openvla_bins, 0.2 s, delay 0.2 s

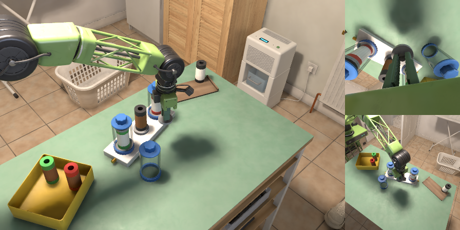R -26 10 1290, -3 72 69, 29 67 -68, 14. Base. Camera 1054, 3 -72 -69

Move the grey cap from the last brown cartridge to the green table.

129 153 152 128 128 129 0 128 128 128
